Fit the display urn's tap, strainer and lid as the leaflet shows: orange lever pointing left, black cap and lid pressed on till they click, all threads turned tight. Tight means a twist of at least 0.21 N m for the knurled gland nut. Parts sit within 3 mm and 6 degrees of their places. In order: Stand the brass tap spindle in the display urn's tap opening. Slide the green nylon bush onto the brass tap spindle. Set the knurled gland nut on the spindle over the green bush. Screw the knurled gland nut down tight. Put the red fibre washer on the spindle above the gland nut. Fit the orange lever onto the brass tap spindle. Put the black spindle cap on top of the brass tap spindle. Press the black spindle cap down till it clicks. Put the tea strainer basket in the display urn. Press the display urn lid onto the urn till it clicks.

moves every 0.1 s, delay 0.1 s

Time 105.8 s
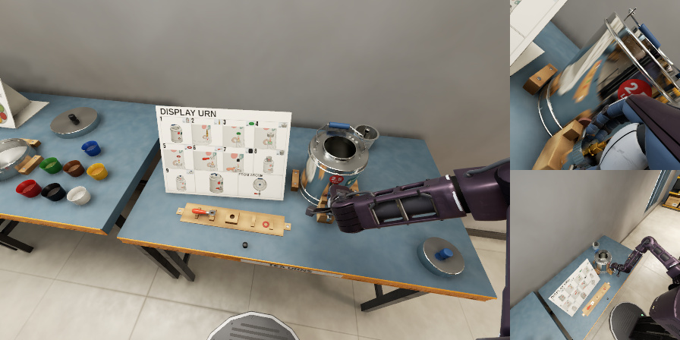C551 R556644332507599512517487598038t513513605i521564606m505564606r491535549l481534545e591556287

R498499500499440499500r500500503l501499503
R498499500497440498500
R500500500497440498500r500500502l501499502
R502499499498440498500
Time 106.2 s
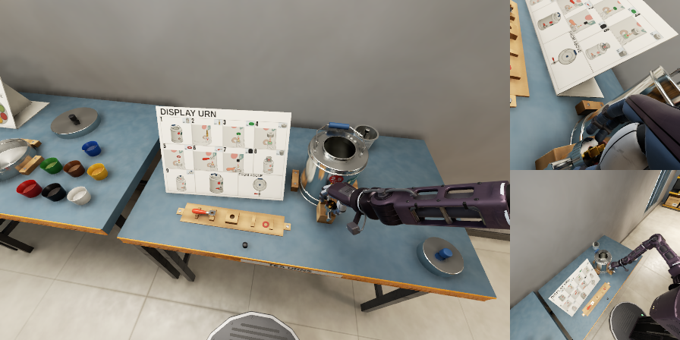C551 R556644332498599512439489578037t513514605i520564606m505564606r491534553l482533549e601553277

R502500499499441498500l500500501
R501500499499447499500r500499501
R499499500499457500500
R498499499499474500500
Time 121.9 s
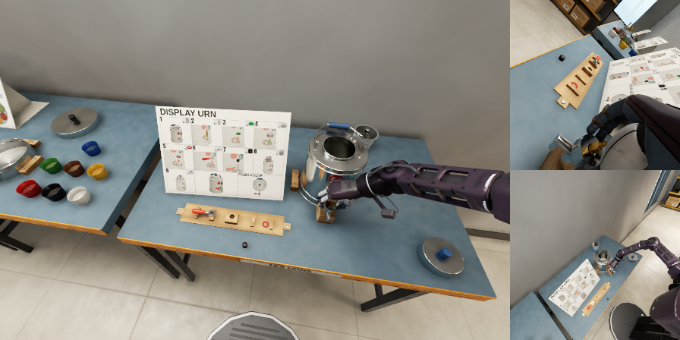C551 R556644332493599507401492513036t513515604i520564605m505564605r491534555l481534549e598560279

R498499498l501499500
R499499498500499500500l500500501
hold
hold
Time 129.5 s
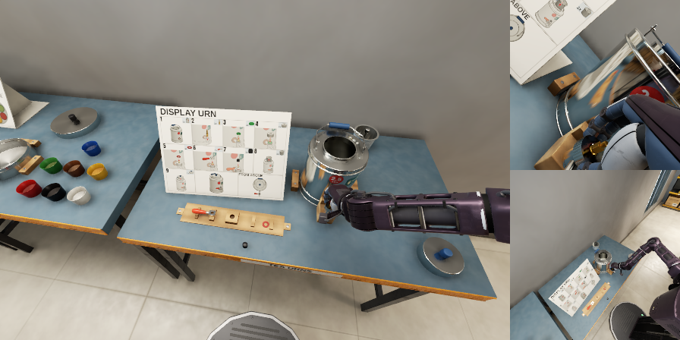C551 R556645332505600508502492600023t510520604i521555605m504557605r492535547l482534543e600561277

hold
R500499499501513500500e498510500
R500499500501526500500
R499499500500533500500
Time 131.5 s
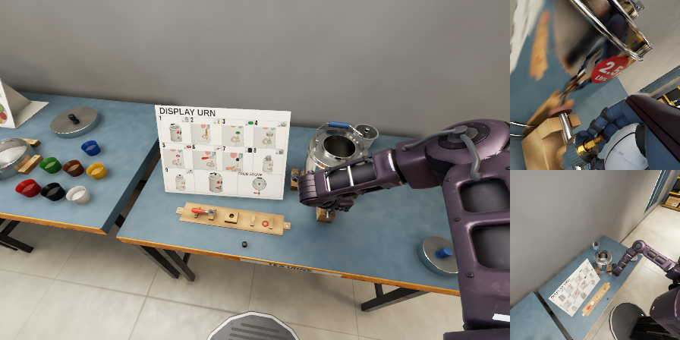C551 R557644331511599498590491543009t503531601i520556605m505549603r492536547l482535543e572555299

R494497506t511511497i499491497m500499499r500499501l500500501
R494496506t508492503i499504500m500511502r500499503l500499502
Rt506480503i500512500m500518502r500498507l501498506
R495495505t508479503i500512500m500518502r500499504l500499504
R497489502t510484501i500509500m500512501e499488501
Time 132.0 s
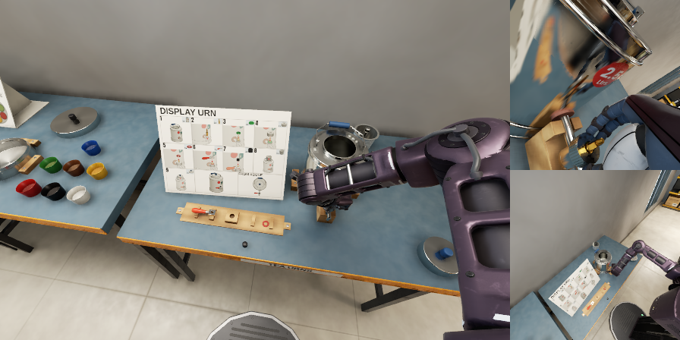C551 R556643332510599499590491543033t507518604i520564606m505562605r492534552l482533547e573555299

R498482499500498500500t505494500i500503500m500504500r500500502l500500501e501481501
R498481497501494502500t502500500e506480497
R499486495502489504500i500499500m500499500l500500501e514484493
R501490493503481506500r500500501l500500501e523485487
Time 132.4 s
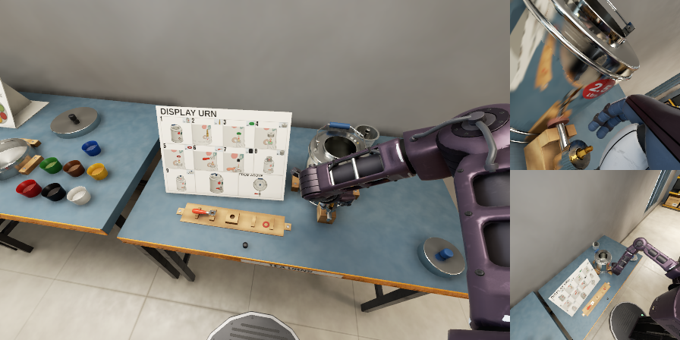C551 R556638331508600500587493548048t513509604i520569606m505569605r492534554l482533549e574549299

R502493492503474508500e533488480
R502494490504470510500e545499469
R502493490504470511500e552509459
R502493490504471510500e550514454
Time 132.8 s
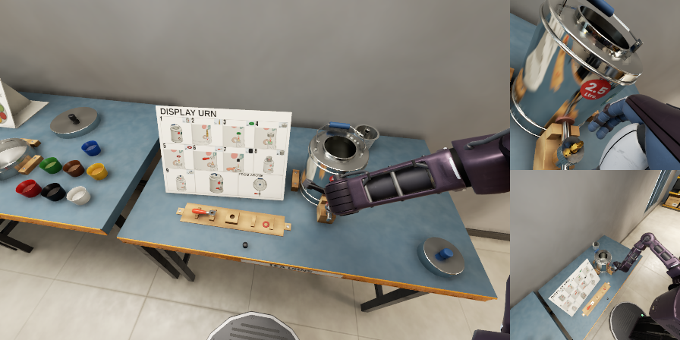C551 R556635328495600506565499576046t513510605i520569606m505569605r492534555l482533550e586545291

R502493491504474509500e542512455
R501495493504479507500e530511464
R500497496503486505500e520508474
R499499498501493503500e510506484
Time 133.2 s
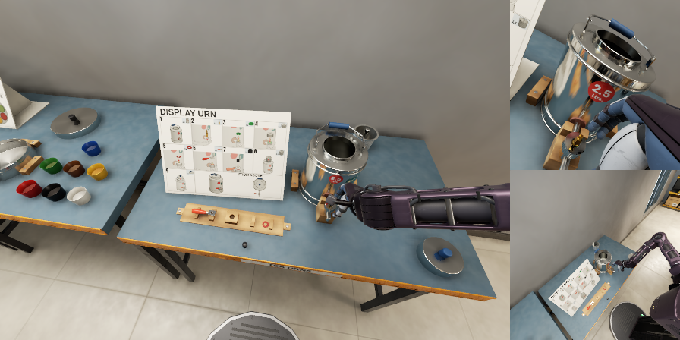C551 R557633326482598507536500593046t513510605i520569606m505569605r492534555l482533550e603550274

R499499499500498501500
hold
hold
R500500500
Rt500499500i500501500m500499499
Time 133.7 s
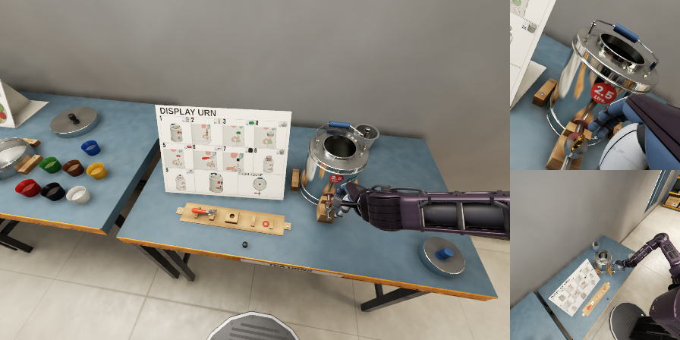C551 R557632325480598507532500595046t513510605i520569606m505569605r492534555l482533550e605551270

Rt499495501i498507501m499488495
Rt500488500i496514500m499477483
Rt500483499i495517498m500473469
Rt500485498i495512497m501481468
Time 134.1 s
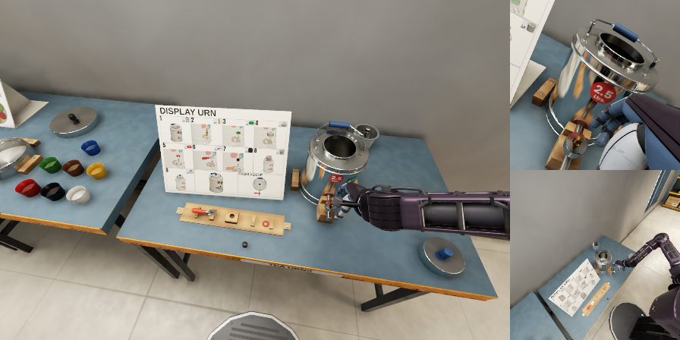C551 R557632325480598507533500595051t513501605i517580606m504550593r492534555l482533550e605551270

Rm501492477
Rt500497499
Ri499501500m500500495
Rm500500498
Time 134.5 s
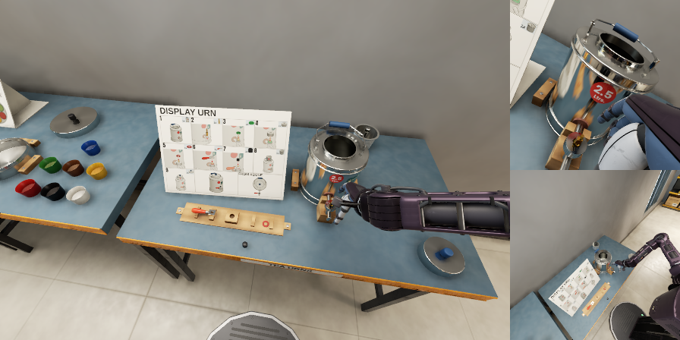C551 R557632325480598507533500595060t513490603i513589603m505537564r492534555l482533550e605551270

hold
hold
R487496500500499500500t500505501i500495501e498503503
R474495501500498500500t501511499i500487496e494509509
R459502501500496500500t500514493i500484489e486520518
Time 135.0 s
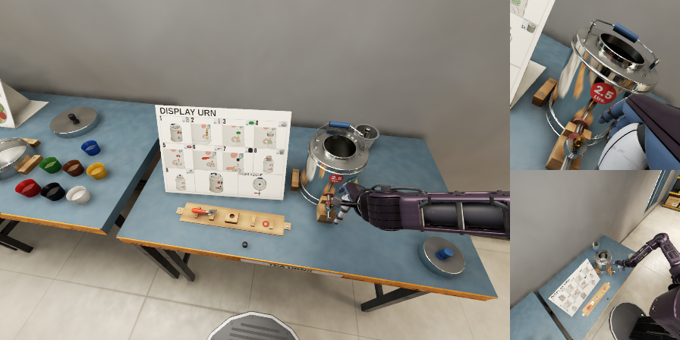C551 R555632325480598507532500595059t513491603i513587604m505537563r492534555l482533550e605551271

R451512501500496501500t500513487i500487487e480526524
R450523502500495501500t500510489i501490492e473529528
R452530502501495501500t500510493i500497497e470529527
R455534501501495501500t500503497i501496499e467530524
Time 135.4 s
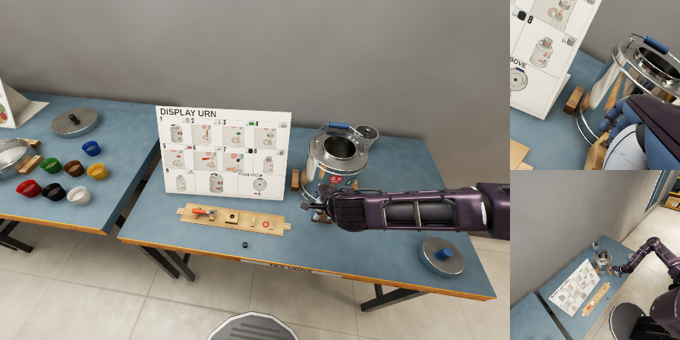C551 R538636326479598505527501596032t513508593i513568592m505537563r492534555l482533550e597562280

R457536500501495501500t500504499i500497500e466532519
R458537501500495501500t500504499i501495499m500500499e465532516
R461535501500495501500t500502500i500499500e466530512
R469527501501496501500t500505499i501494498m500500499r500500499e473523507
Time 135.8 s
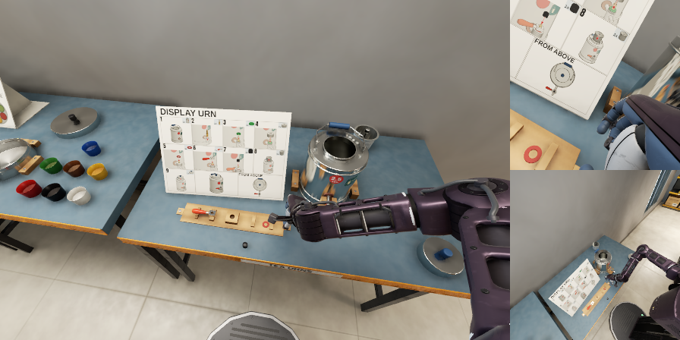C551 R520651327478597504520500598023t513514590i514563591m505537562r492534555l482533550e583574289

R477519500t500499500i500501500m500500501r500500501
R488509499m500500501
hold
hold
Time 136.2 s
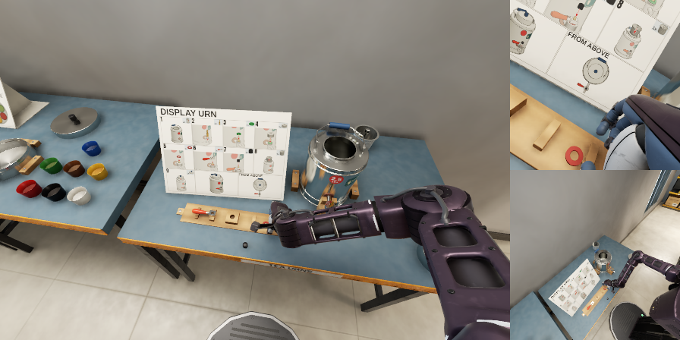C551 R511660327477597504516500599021t513516590i514562591m505537563r492534556l482533550e574582291

hold
R499500500
R498501500t501504500i500497500
R495508501500499500500t500504500i500496500m500500499r500500499
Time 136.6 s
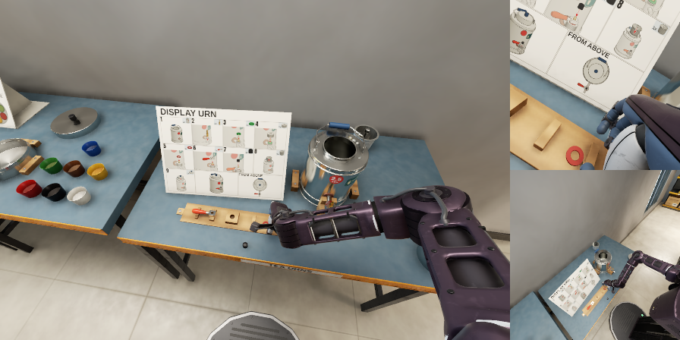C551 R511660327476597504516500599023t513515590i514563591m505537563r492534556l482533550e574582291

R493516501t500503500m500500499
R493520501t500504499i501495499
R494517501t501511497i502489496m500500497r500500498l501500498
R496510500t500501500i500498500m500500501r499500500l501500500
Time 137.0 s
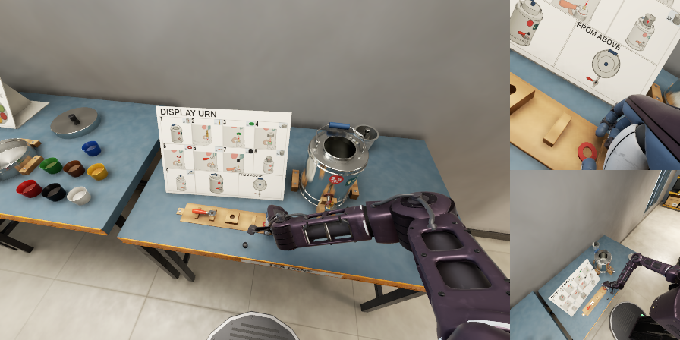C551 R509666328476597504516500599014t514520590i514557590m505537562r492534555l482533550e571586290

Rt500497501i499505502r500500501
Rm500500502
Rt500495502l500500501
hold
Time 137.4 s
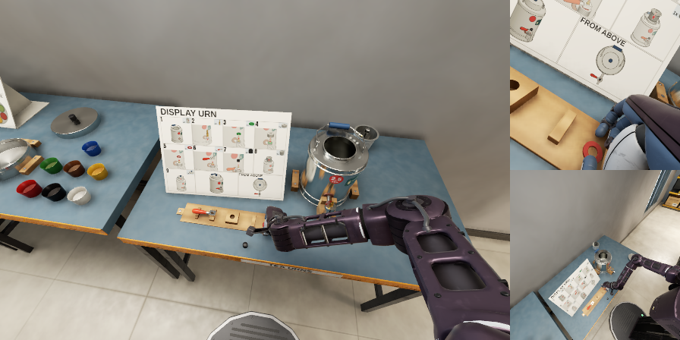C551 R508668328476597504516500599015t514521589i514559591m505537562r492534555l482533550e570588290

Rt500497502
Rt500503501i500495500
hold
Rt500504501i501495500
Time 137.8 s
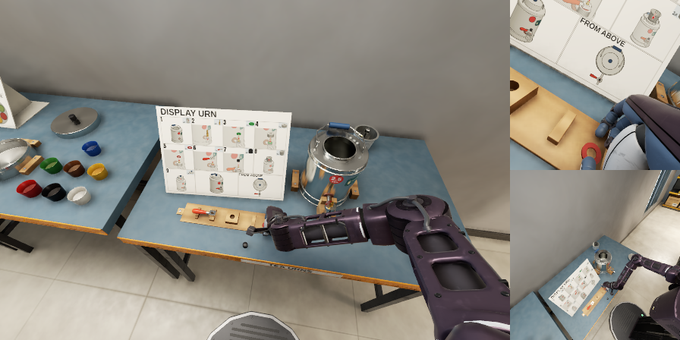C551 R508667328476597504516500599013t514521590i514557592m505537562r492534555l482533550e570588290

Ri501495500
Ri501495500
Rt500501501i500497500
Rt500502501i500501500
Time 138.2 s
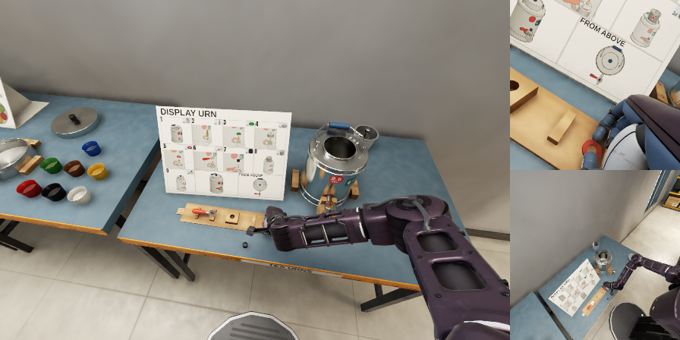C551 R508668328476597504516500599007t515525590i515552592m505537562r492534555l482533550e570588290

Rt500502501
Rt500503501
hold
Rt499502501
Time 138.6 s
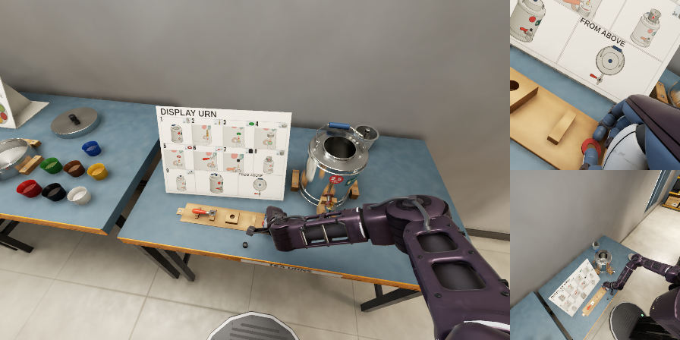C551 R508667328476597504516500599004t515529590i515553592m505537562r492534555l482533550e570588290

Rt499502501
hold
Rt500502501
hold
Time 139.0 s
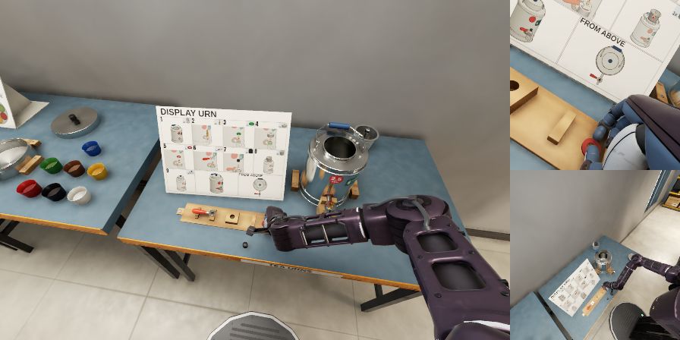C551 R508667328476597504516500599001t515532590i515554592m505537562r492534555l482533550e570588290

Rt500502501
hold
Rt499502500
Rt499502500
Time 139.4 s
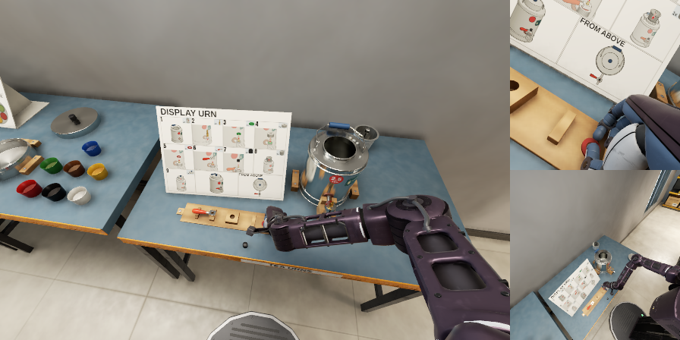C551 R508667328476597504516500599000t515534590i515554592m505537562r492534555l482533550e570588290

hold
Rt500498500i500498499
Rt500500499i500495498m500500498r500500498l500500499
Rt500501499m500500497l500500498
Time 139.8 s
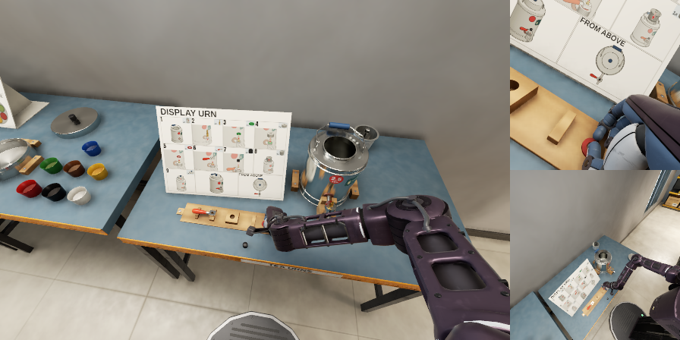C551 R508668328476597504516500599000t515536589i515553592m505537562r492534555l482533550e570588290

Rr500500497
Rt500501500m500500497l501500498
Rr500500498l501500498
Rm500500497r500500498
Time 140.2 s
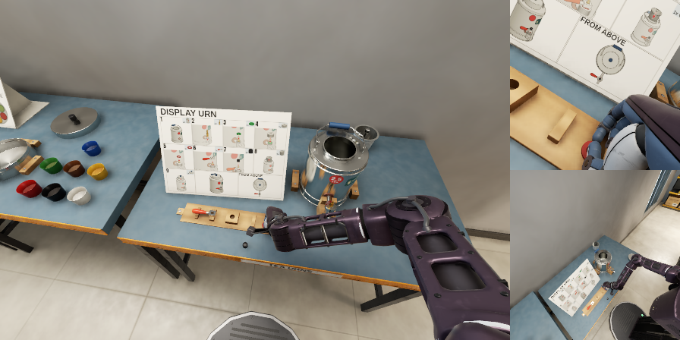C551 R508668328476597504516500599000t515536589i515550591m505537558r492534552l482533548e570588290

Rl500500499
Ri500499500m500500501r499500500
R499499500t500499500i500501500r500500501l500500501
Rt500497500i500503500
R500498500t500492500i499507500m500500501r500500501
R501492499t499482502i498513500m500500502r500500502l500500501e504492503
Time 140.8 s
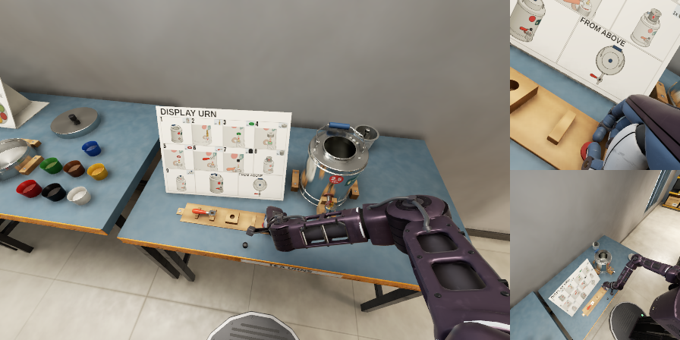C551 R508668328476597504516500599000t515534589i515552591m505537558r492534552l482533547e570588290

R503484499i499510500m500500503l500500501e508487504
R504481499t499489501m500500503r500500502l500500501e510486503
R503483498t499495500r500500502l500500502e509488502
R502489499i500501501
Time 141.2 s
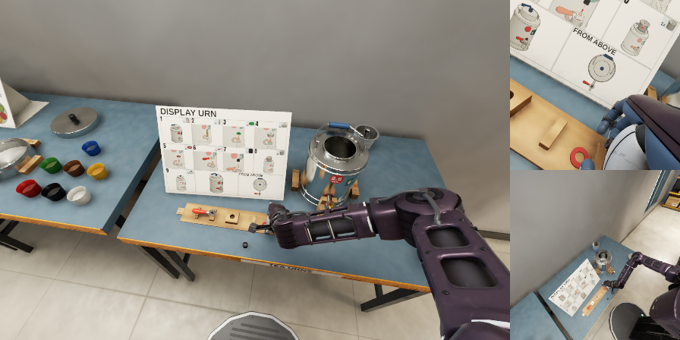C551 R510661328476597504516500599020t514517591i514563591m505537561r492534554l482533549e572584291

Rt500498500m500500501
R499499500
hold
hold
R495508498t500502499i500499499
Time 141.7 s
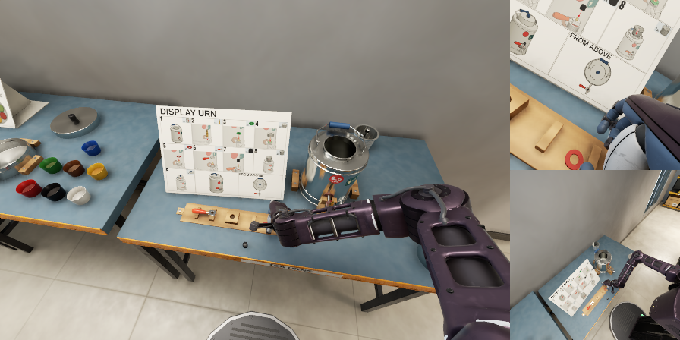C551 R510660327476597504516500599023t514515591i514564592m505536562r492534555l482533550e573582291

R492517497t500504499i500496499m500500498r500500499l500500499
R492520498t500501500i500499500m500500499r499500500l501500500
R494517499t500503500i500497500m500500499r500500499l500500499
R496510499t500499500i500499500m500500501r500500501l500500501
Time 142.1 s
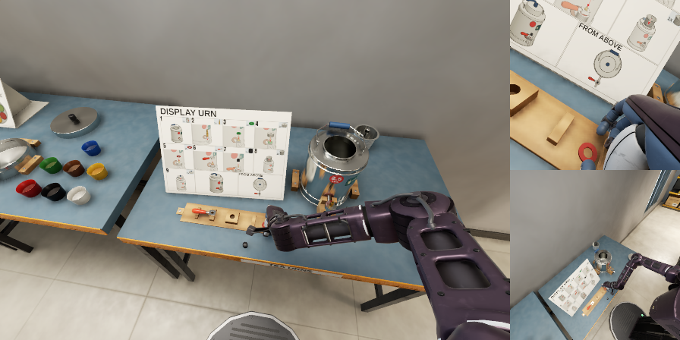C551 R508666327476597504516500599019t514517590i514562591m505537561r492534555l482533550e571586291

R498504499500500501500t500502499i500496499m500500499r500500499l500500499
Rt500499500i500499500m500500501r500500501l500500501
Rt500503500i500497500m500500499r500500499l500500499
Rt500504500i500497500m500500497r500500497l501500498
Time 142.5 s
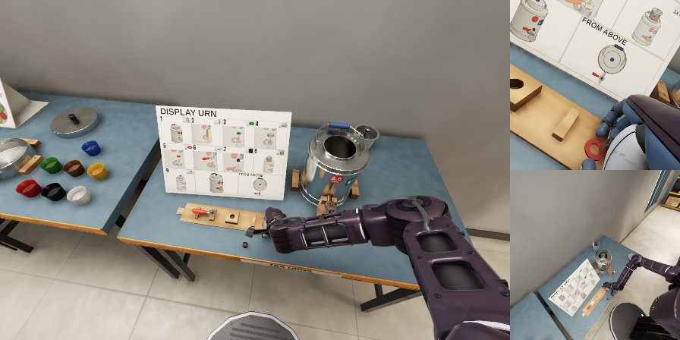C551 R507668327475597504516500599017t514518590i514559591m505536562r492534555l482533550e570588290

R499500500i500497499m500500497r500500497
Rt500499501i500502501m500500502r500500502l500500501
Rt500497501r500500502
R499500500
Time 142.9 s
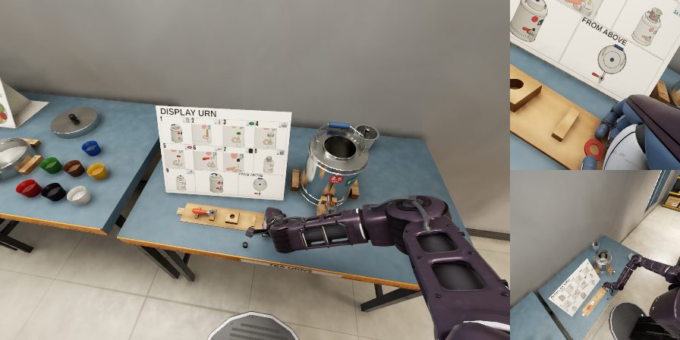C551 R507667327475597504516500599013t514521590i514558591m505536561r492534554l482533549e570588290

Rt500497501r500500501
Ri499502500
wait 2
Rt500504500i500496500
hold
Ri501495500
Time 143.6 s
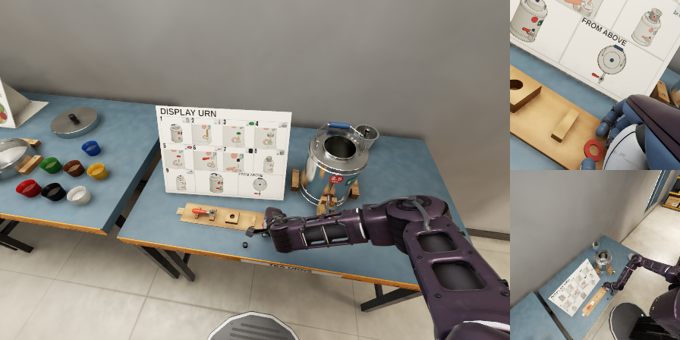C551 R507667327475597504516500599016t514519590i514559591m505537562r492534555l482533550e570588290

Rt500503500i500495500
Ri500495500
Rt500498500i501495500
Rt500499500i500499500
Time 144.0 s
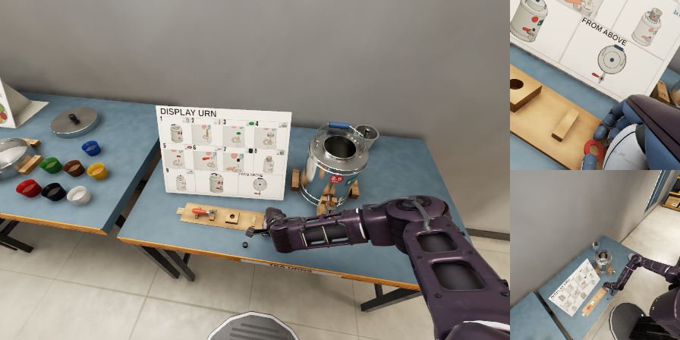C551 R507667327475597504516500599009t514523590i515553592m505537562r492534555l482533550e570588290

Rt500503499i500498499m500500499r500500499l500500499
Ri500498498m500500497r500500497l501500498
Rt501505498i501496498
Rt501504499i501495498m500500497r500500498l501500498
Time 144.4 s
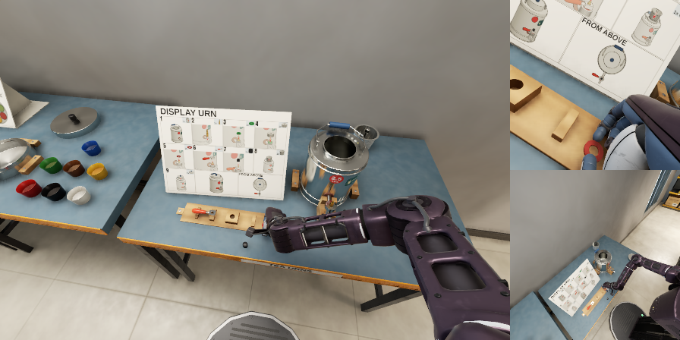C551 R507667327475597504516500599009t514523590i515553592m505537561r492534554l482533549e570588290

Rt500504499m500500497r500500498l500500498
Rr500500498l500500498
Rm500500497r500500498l500500498
R499501500
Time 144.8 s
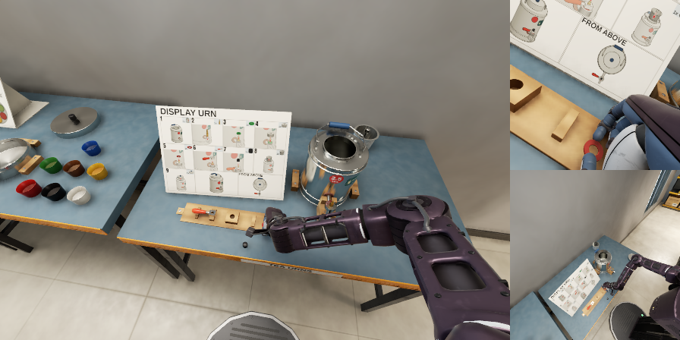C551 R507667327475597504516500599009t515524591i515553592m505537557r492534551l482533546e570588290

R499500500
R499495500m500501499r500501499l500501499
R500489500e503490504
R503484500t500502499i500496499
R508481501500501500500m500500501r499501500
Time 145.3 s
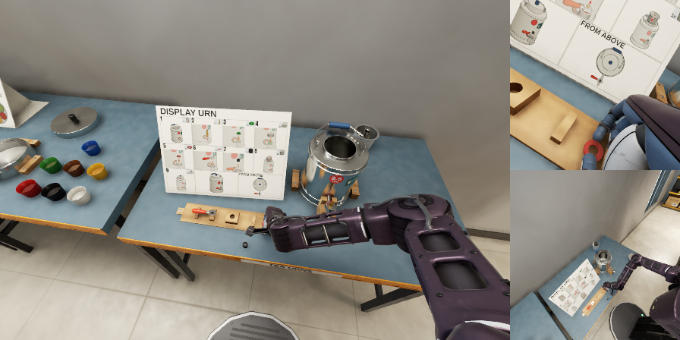C551 R508666327475597504516500599009t514523591i515553592m505537554r492534550l482534544e570586290

R519476502500503499500m500499502l500500501
R529470503500505499500r500500501
R536465503500505500500e532470493
R540462504500506500500e535465490
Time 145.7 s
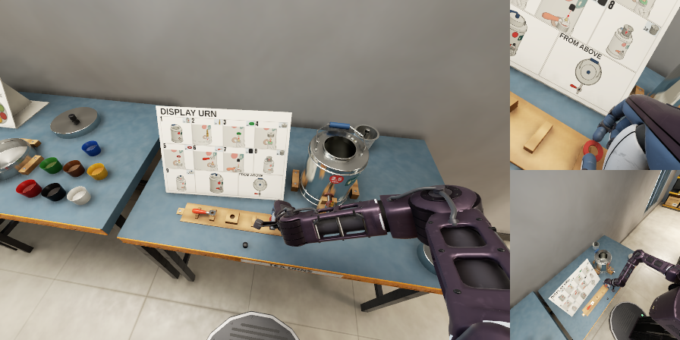C551 R515656328476597505519500598009t515523591i515553592m505537556r491535550l482534545e578580290

R542461504500506500500e534465486
R542461505499506500500t500503498i501496498
R543463505499507500500
R545469505500507500500t500504498i501495497m500500499r500501499
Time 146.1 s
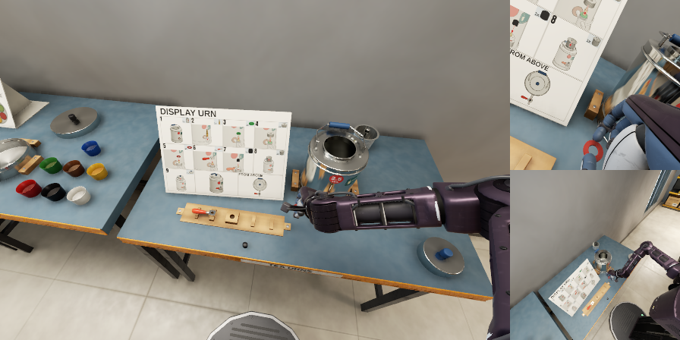C551 R532640330476597506527500596009t515523591i515553592m505537556r492535550l482534545e592565284

R546482504500506500500t500503498e526481473
R545496504500505499500t500502499i501496498e519489477
R533509504500504499500m500500501
R518516502r500499501
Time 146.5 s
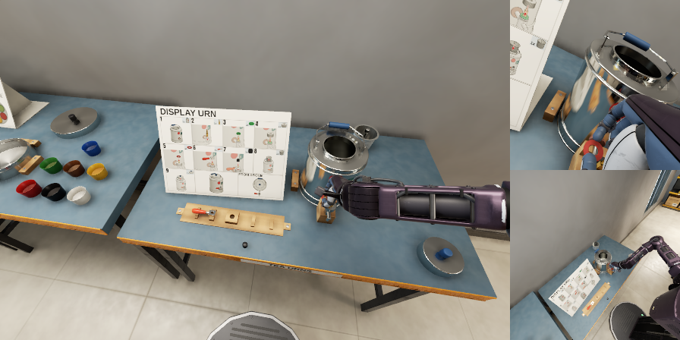C551 R551632332477597508536500593009t515523591i515553592m505537555r492535550l482534545e602557274

R505512501
R501504500
hold
hold
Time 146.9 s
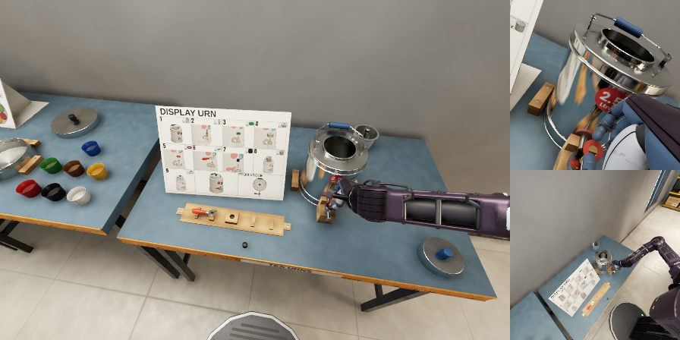C551 R556637333477597509537500593009t515523591i515553592m505537556r492534550l482534545e603559272

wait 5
R498499499
hold
hold
hold
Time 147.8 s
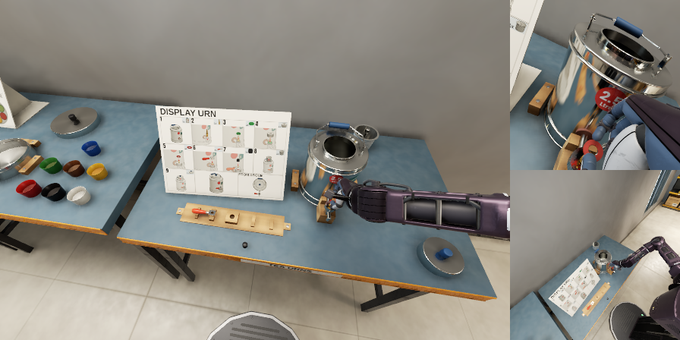C551 R555637332477597509537500593009t515523591i515553592m505537556r492534550l482534545e603559272

R500506500
R500512500
R500514500
R499513499
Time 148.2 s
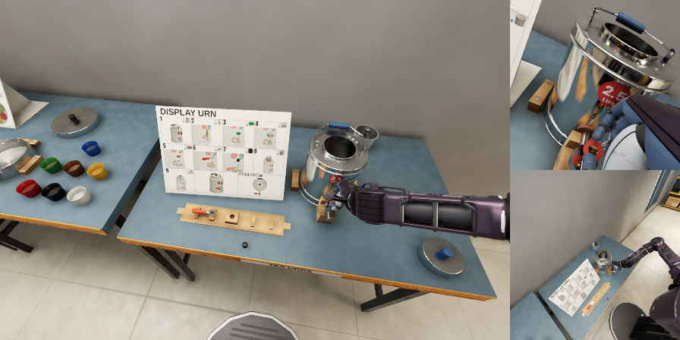C551 R556640333477597509537500593009t515523591i515553592m505537556r492534550l482534545e603561272

R499511499
R499510499
R499506500
hold
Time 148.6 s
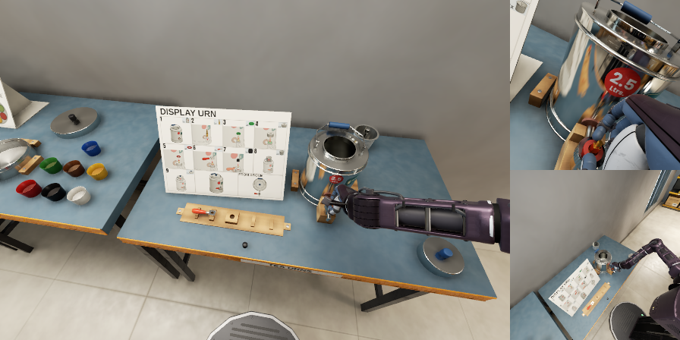C551 R556645332477597509537500593009t515523591i515553592m505537556r492534550l482534545e602564273

hold
Ri500497499
R500499500t500501500i500499500
Rt500499500i500501500
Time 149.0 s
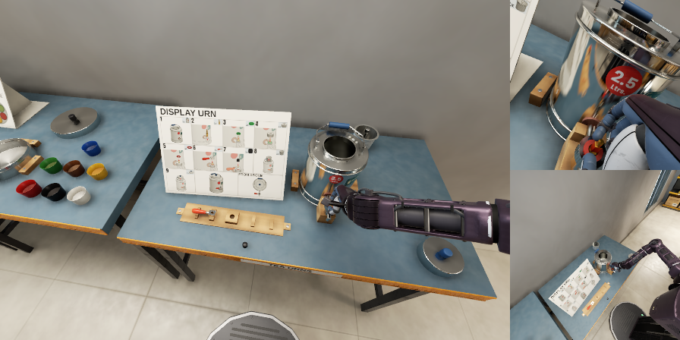C551 R556645333477597509537500593009t515524591i515553592m505537556r492534550l482534545e602565273

R500498499t500496501i500503500
R501491499t500494500i500506500e502493499
R502484497t499494500i499509500m500500503r500500502l500500501e505488496
R501480493t499496499m500500504r500500503l500499503e508486492
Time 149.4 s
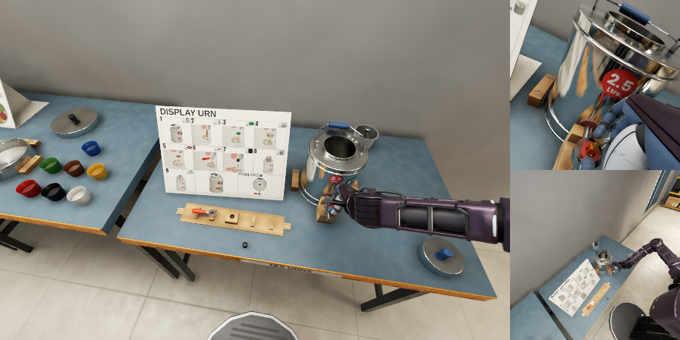C551 R556642332477597509537500593016t514519591i515557592m505537557r492534551l482534545e602564272

R500480488i499504499m500500504l500499503e509489489
R498483485m500500503l500499503e508492489
R497487484r500500502e507493490
R496493490
